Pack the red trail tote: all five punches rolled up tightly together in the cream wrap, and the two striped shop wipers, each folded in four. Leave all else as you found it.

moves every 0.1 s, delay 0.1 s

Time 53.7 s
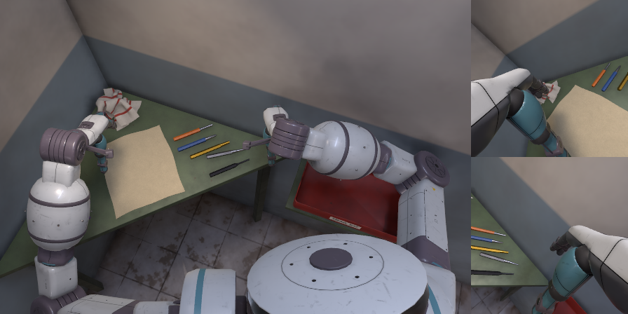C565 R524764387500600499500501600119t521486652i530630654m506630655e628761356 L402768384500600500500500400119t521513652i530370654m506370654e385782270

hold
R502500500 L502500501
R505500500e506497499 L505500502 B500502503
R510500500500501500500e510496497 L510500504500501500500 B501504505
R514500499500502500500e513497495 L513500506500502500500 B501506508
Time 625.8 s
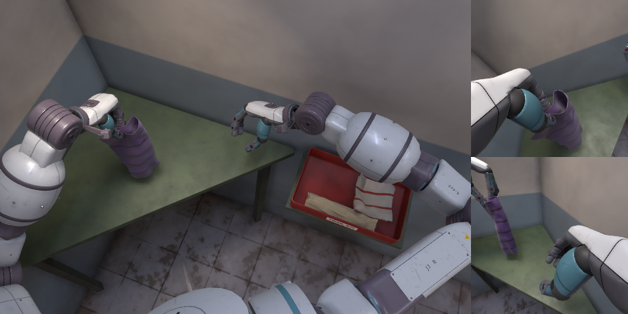C565 R504758385456585471445500584040t521528653i530588655m506589654e636718311 L420738382514599499488500401000t520454654i525435655m506438655e351752285

hold
hold
hold
hold
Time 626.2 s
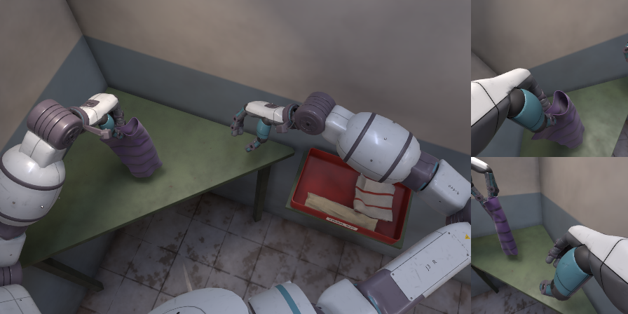C565 R504758385456585471445500584040t521528653i530588655m506589654e636718311 L420738382514599499488500401000t520454654i525435655m506438655e351752285

hold
hold
hold
hold
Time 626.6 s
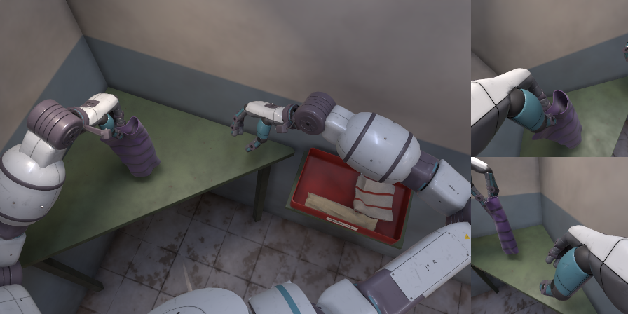C565 R504758385456585471445500584040t521528653i530588655m506589654e636718311 L420738382514599499488500401000t520454654i525435655m506438655e351752285

hold
hold
hold
hold
R507500498502499499500 L501500500500503500500
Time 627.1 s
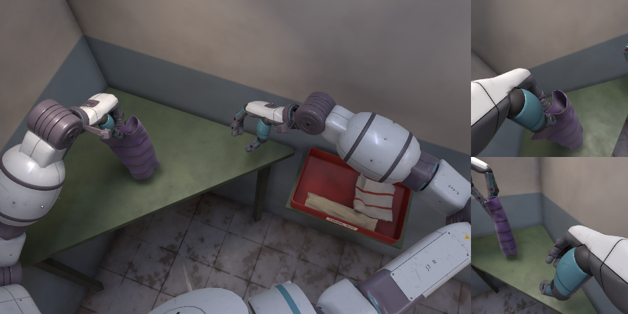C565 R504758385456585471445500584040t521528653i530588655m506589654e636718311 L420738382514599499488500401000t520454654i525435655m506438655e351752285

R516500496504498496500 L503500501501505501500
R526499494506497494500 L505499501501508502500e499496501
R531499493507497492500 L507498500501510502500
R535498493508496491500 L506499500501512502500
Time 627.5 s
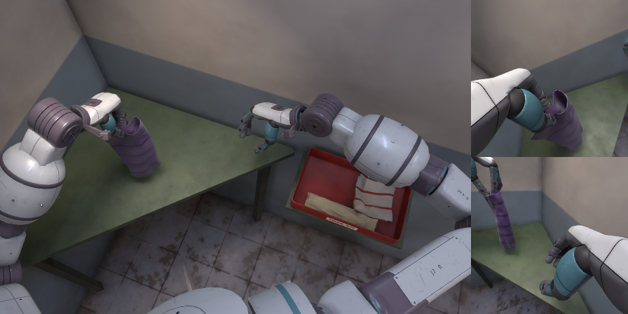C565 R512758384462589475443498582040t521528653i530588655m506589654e639715307 L422738382512599499480501402000t520454654i525435655m506438655e351751286

R535499492508496491500 L506500501501512501500
R534499492508496491500 L506500502501512501500
R534499493508496491500e510485473 L506500502501511501500
R535499493508495491500 L506500501502511502500
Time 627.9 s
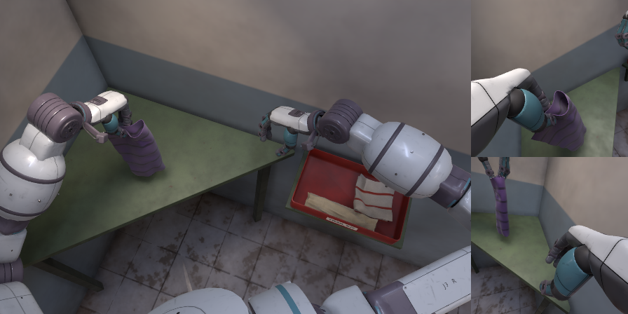C565 R527758381475596485438496578040t521528653i530588655m506589654e644706295 L424737383510600498463502407000t521454654i525435655m506438655e351750287

R535499492508495491500 L506499501502512502500
R535500491507496491500 L506499501501512502500
R535499492508496491500 L506499502501511501500
R535499493508496491500 L506499502501511501500
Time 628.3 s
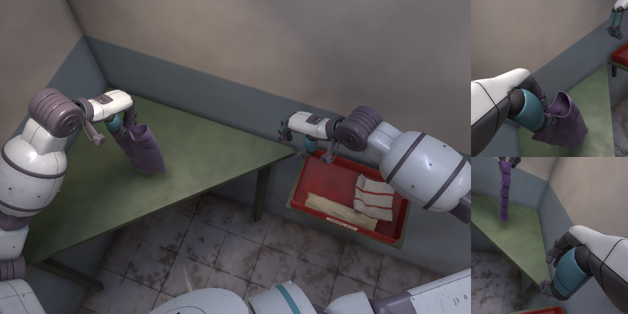C565 R542758378487599495433495574040t521528653i530588655m506589654e647699283 L427737383507600499448503414000t521454654i525435655m506438655e353750288

R535500492508496491500 L506499501501512502500
R535501490506495493500 L506499501501512502500
R534501487505494496500 L507500501501511502500
R534501486504493498500 L507500501501511502500
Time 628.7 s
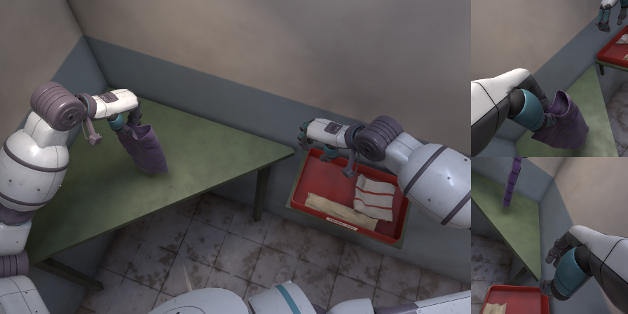C565 R557758375498600506427494568040t521528653i530588655m506589654e649692270 L429737384504600500435503424000t521454654i525435655m506439655e355749291

R534502485503493498500e502496466 L506500501501512502500
R534503485502493498500 L506499502501512502500
R534503484502493499500 L506499502501511502500
R534502485502492499500 L506499502501511502500
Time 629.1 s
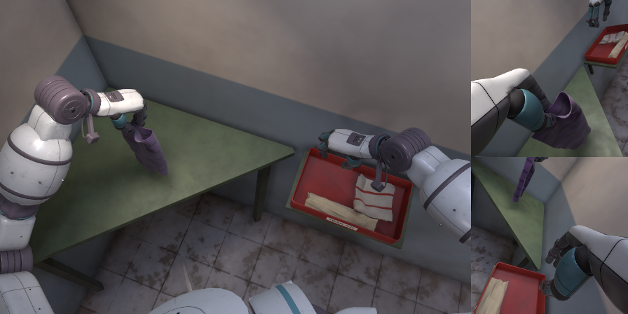C565 R571759369499599511420493560040t521528653i530588655m506589654e650689255 L432737385501600502423502436000t521454654i525435655m506439654e357748294

R534502484502492499500 L506499501501512502500
R534503484502493499500 L506499501501512501500
R533503485502493499500 L506499501501511501500
R527502488501494499500 L505500501501509501500
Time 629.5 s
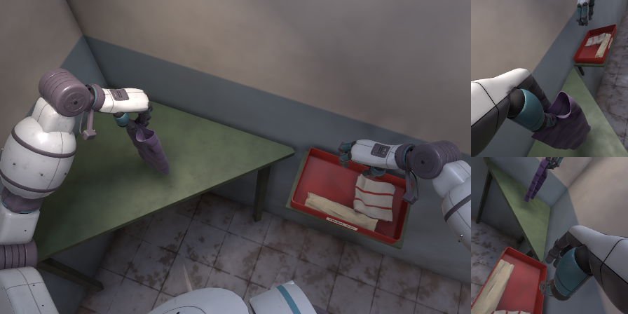C565 R585760363499599515414491551040t521528653i530588655m506589654e651691242 L434736385499600503413501450000t521454654i525435655m506439654e360747297

R520501491501496499500 L504500501501507501500
R510501496500498499500
hold
R500500500
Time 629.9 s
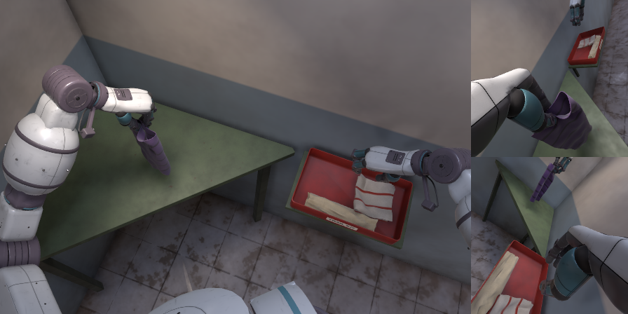C565 R592760360499599517412491546040t521528653i530588655m506589654e650694235 L436736385499600505410501457000t521454654i525435655m506439654e361746298

hold
hold
hold
hold
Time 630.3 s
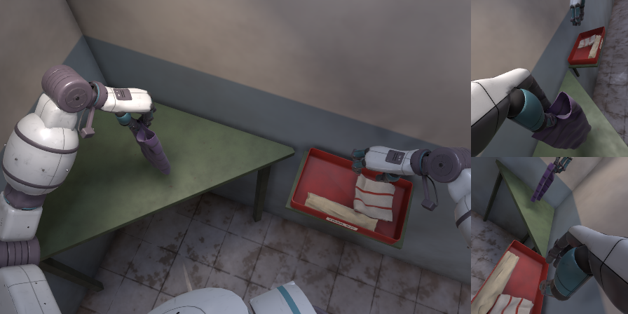C565 R592760360499599516412492546040t521528653i530588655m506589654e650694235 L435736385499600505410501457000t521454654i525435655m506439654e361746298

hold
hold
hold
hold
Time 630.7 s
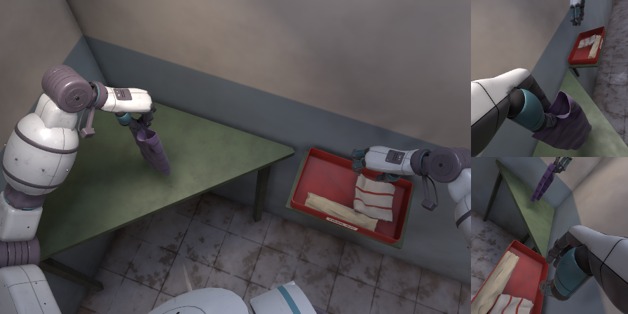C565 R592760360499599516412492546040t521528653i530588655m506589654e650694235 L435736385499600505410501457000t521454654i525435655m506439654e361746298

hold
hold
hold
hold
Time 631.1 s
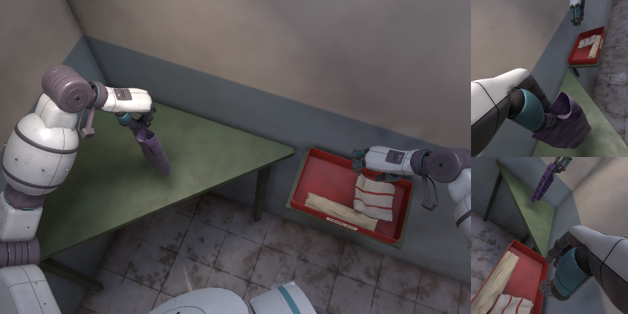C565 R592760360499599516412492546040t521528653i530588655m506589654e650694235 L435736385499600505410501457000t521454654i525435655m506439654e361746298

hold
hold
hold
hold
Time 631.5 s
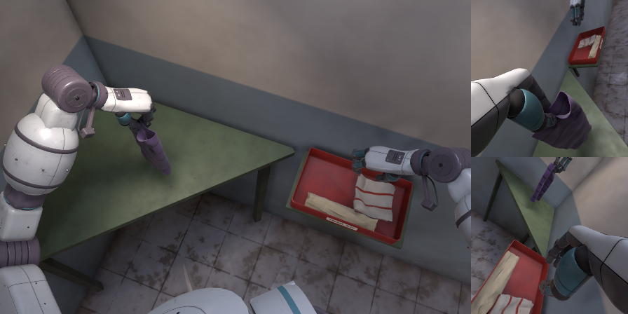C565 R592760360499599516412492546040t521528653i530588655m506589654e650694235 L435736385499600505410501457000t521454654i525435655m506439654e361746298

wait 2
B500500499
B500500490
B500500474
B500500456
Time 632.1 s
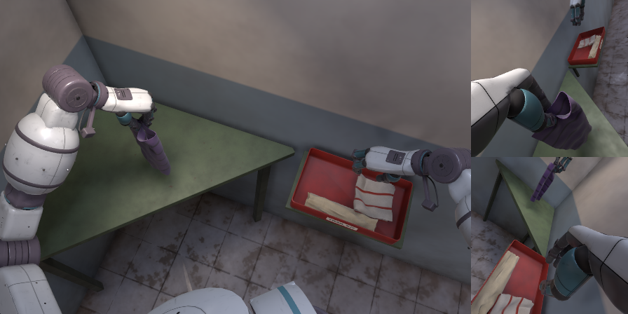C565 R593760359499599516412492547040t521528653i530588655m506589654e651694234 L436736386499600505409501458000t521454654i525435655m506439654e362746299

B500500443
B500500434
L501499499500500501500 B500500429
B500500430
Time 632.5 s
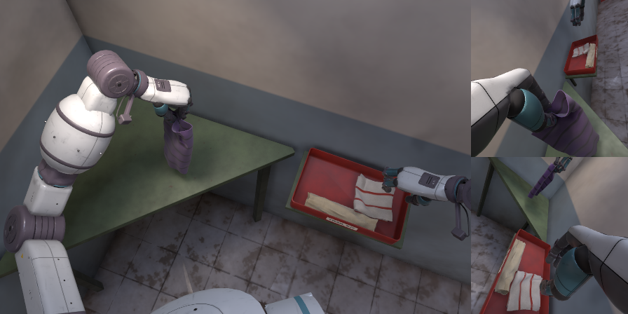C565 R618760338502599516422492562040t521528653i530588655m506589654e651694201 L468736393500600505403501475000t521454654i525435655m506439654e382746324

L499500500 B500500436
B500500447
B500500461
B500500478
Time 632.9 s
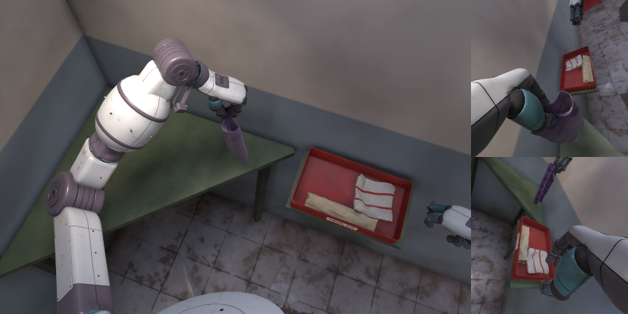C565 R636760316504599516432491573040t521528653i530588655m506589654e648694180 L497736394500600505400500490000t521454654i525435655m506439654e398746337

hold
hold
hold
hold
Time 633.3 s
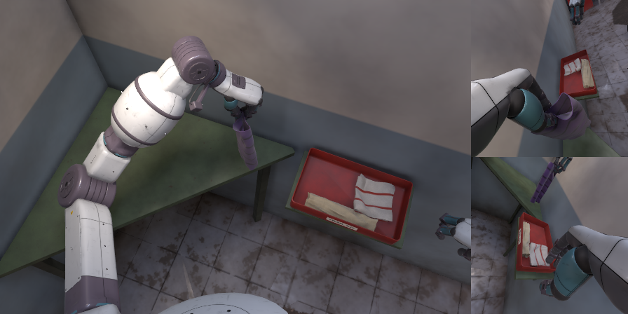C565 R639760311505599515435491576040t521528653i530588655m506589654e647694174 L503736394500600505400500494000t521454654i525435655m506439654e403746341

hold
hold
hold
hold
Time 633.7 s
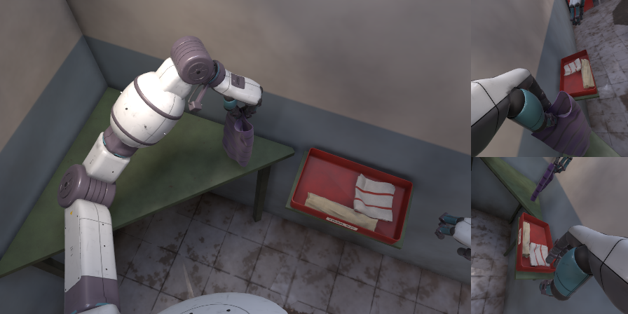C565 R640760311505599515435492576040t521528653i530588655m506589654e647694174 L504736394500600505400500494000t521454654i525435655m506439654e403746341

hold
hold
hold
hold
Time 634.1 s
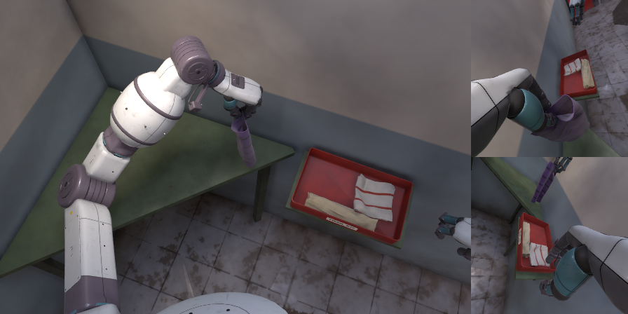C565 R639760311505599515435492576040t521528653i530588655m506589654e647694174 L504736394500600505400500494000t521454654i525435655m506439654e403746341

hold
hold
hold
hold
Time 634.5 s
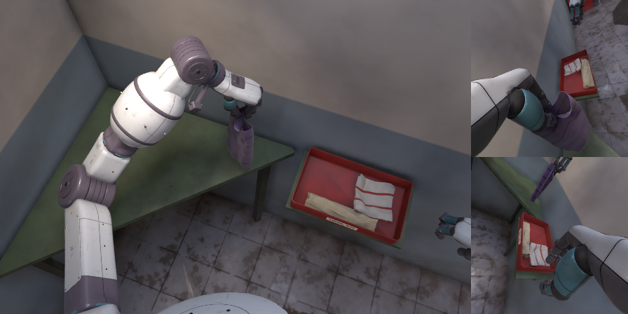C565 R639760311505599515435492576040t521528653i530588655m506589654e647694174 L504736394500600505400500494000t521454654i525435655m506439654e403746341

hold
hold
hold
hold
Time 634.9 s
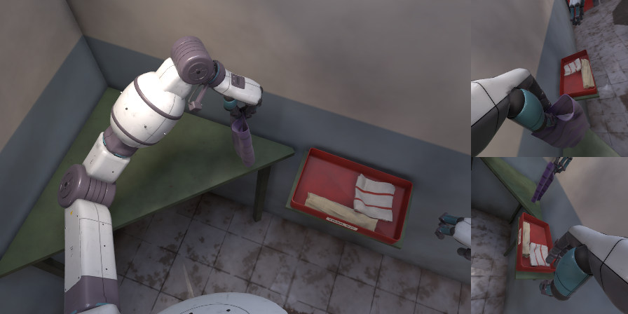C565 R640760311505599515435492576040t521528653i530588655m506589654e647694174 L504736394500600505400500494000t521454654i525435655m506439654e403746341

hold
hold
hold
hold
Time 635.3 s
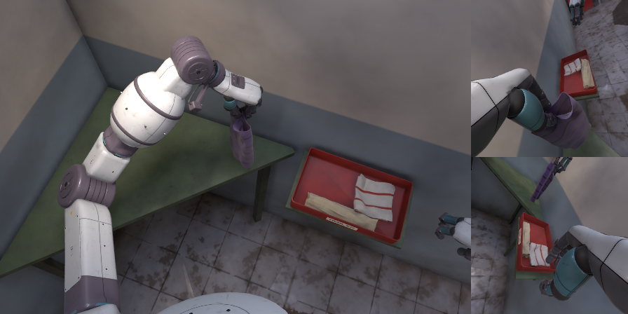C565 R639760311505599515435492576040t521528653i530588655m506589654e647694174 L504736394500600505400500494000t521454654i525435655m506439654e403746341

hold
hold
hold
hold
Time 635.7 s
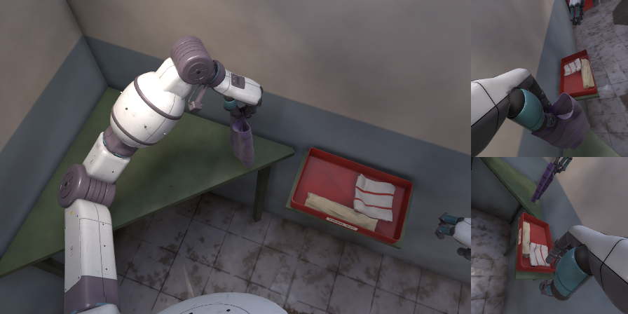C565 R639760311505599515435492576040t521528653i530588655m506589654e647694174 L504736394500600505400500494000t521454654i525435655m506439654e403746341

hold
hold
hold
hold
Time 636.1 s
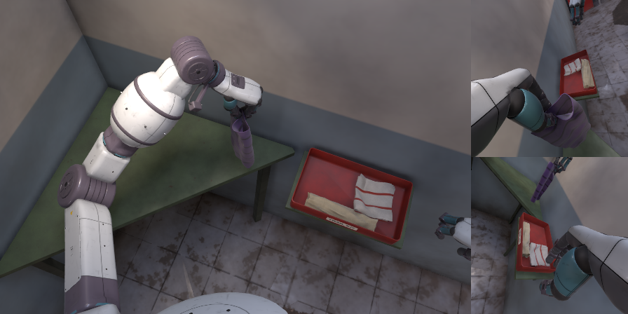C565 R639760311505599515435492576040t521528653i530588655m506589654e647694174 L504736394500600505400500494000t521454654i525435655m506439654e403746341

hold
hold
hold
L504501500501502500500
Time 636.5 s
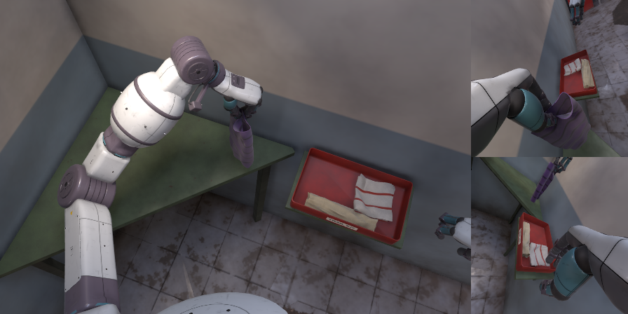C565 R639760311505599515435492576040t521528653i530588655m506589654e647694174 L504736394500600505400500494000t521454654i525435655m506439654e403746341

L508503501502504499500
L514505501502506498500
L517507501503508498500
L520508501504509498500
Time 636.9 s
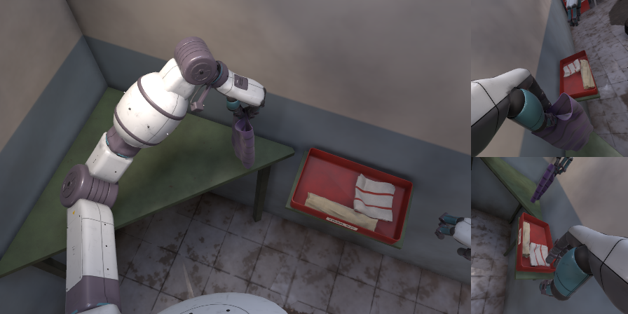C565 R639760311505599515435492576040t521528653i530588655m506589654e647694174 L507737394502600507400502499000t521454654i525435655m506439654e405747341

L520508501504509497500
L519507502503509497500
L519507502504509497500
L520507502504509497500
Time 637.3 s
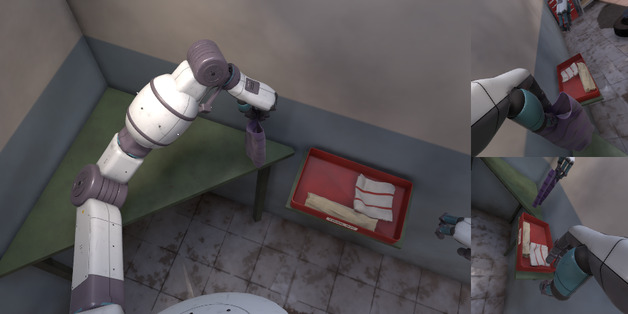C565 R640760311505599515435492576040t521528653i530588655m506589654e647694174 L515741395506599511401505512000t521454654i525435655m506439654e411749342

L520507501504509498500
L519507501504509498500
L519507501504509497500
L521508499503507497500
